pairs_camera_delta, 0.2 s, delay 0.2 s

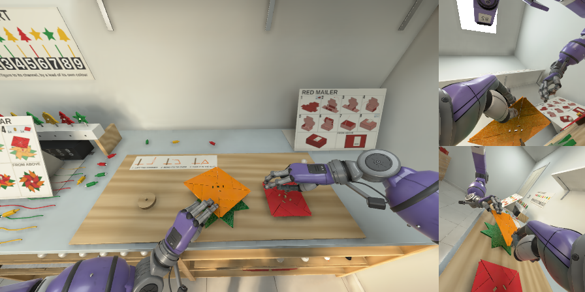R 203 142 460, -33 66 68, -91 -41 -5, 12, tips 27 78 96, 24 105 124, 6 106 125, -10 40 66. L -21 178 425, 64 -35 69, -16 81 56, 0, tips 15 -41 124, 23 -54 125, 7 -53 125, -10 -42 56. Base. Head 0 41. Camera 513, 0 -76 -65

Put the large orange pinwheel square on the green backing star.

R: position x=+0 y=+0 z=+0 grip=+1 thumb thumb_x=+0 thumb_y=+0 thumb_z=+0 index index_x=-1 index_y=+0 index_z=+0 ring ring_x=+0 ring_y=+0 ring_z=+1 | L: position x=+0 y=+6 z=+4 rotation rx=-0.1 ry=+0.4 rz=+0.4 thumb thumb_x=+2 thumb_y=-15 thumb_z=-6 index index_x=-1 index_y=+7 index_z=-3 middle middle_x=-1 middle_y=+8 middle_z=-4 ring ring_x=+0 ring_y=+0 ring_z=+0 | base forward=+0 left=+0 turn_left=+0.0
